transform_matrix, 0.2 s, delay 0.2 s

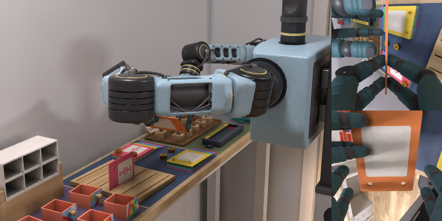R 376 18 993, -6 68 -73, 5 -73 -68, 102, tips 19 -59 131, 19 59 131, -19 59 131, -19 -59 131. L 435 65 1001, 6 -74 -67, -6 67 -74, 0, tips 19 5 130, 19 -6 130, -19 -6 131, -19 5 130. Base. Camera -336 1298 1455, 48 -83 -29, -87 -50 -1
right matrix: 0.997 0.051 -0.056 0.376 0.076 -0.728 0.681 0.018 -0.006 -0.684 -0.730 0.993; gripper: 0.102; thumb: 0.019 -0.059 0.131; index: 0.019 0.059 0.131; middle: -0.019 0.059 0.131; ring: -0.019 -0.059 0.131
left matrix: -0.997 -0.058 0.059 0.435 -0.083 0.669 -0.738 0.065 0.004 -0.741 -0.672 1.001; gripper: 0.000; thumb: 0.019 0.005 0.130; index: 0.019 -0.006 0.130; middle: -0.019 -0.006 0.131; ring: -0.019 0.005 0.130
base: 0.000 0.000 0.000

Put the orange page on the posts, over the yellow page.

right matrix: 0.997 0.049 -0.054 0.375 0.073 -0.727 0.683 0.030 -0.005 -0.685 -0.728 0.980; gripper: 0.095; thumb: 0.019 -0.057 0.132; index: 0.019 0.057 0.132; middle: -0.019 0.057 0.132; ring: -0.019 -0.057 0.132
left matrix: -0.997 -0.058 0.059 0.435 -0.083 0.669 -0.738 0.065 0.003 -0.741 -0.672 1.001; thumb: 0.019 -0.023 0.110; index: 0.019 0.035 0.091; middle: -0.019 0.036 0.091; ring: -0.019 -0.035 0.092
